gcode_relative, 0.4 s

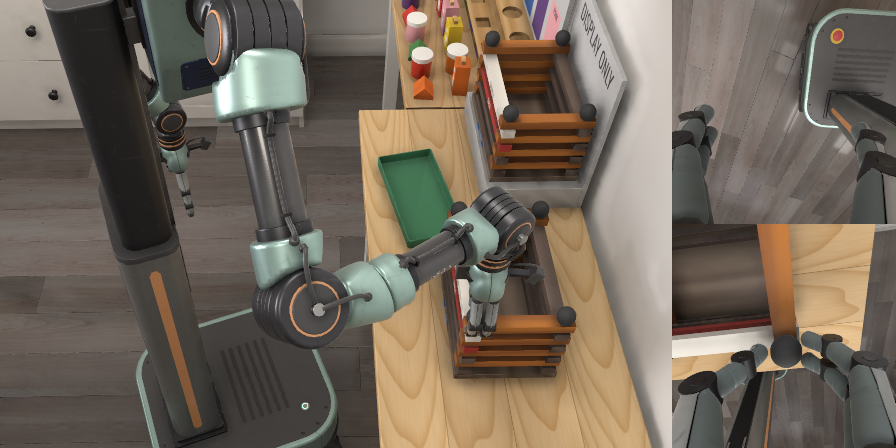R 348 -414 979, 0 0 -100, -39 -92 0, 31, tips 0 -24 145, 12 24 147, -12 24 147. L 0 300 677, 0 0 -100, 0 -100 0, 126, tips 0 75 145, 12 -74 147, -12 -74 147. Base. Camera -116 -985 2044, 23 59 -77, 93 -36 1

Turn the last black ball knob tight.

T1 G91 G1 X-1.0 Y-0.3 Z0.9 A0.0 B0.0 C48.7 S32.3
T1 M100 (thumb) 0.0 -1.1 -0.1
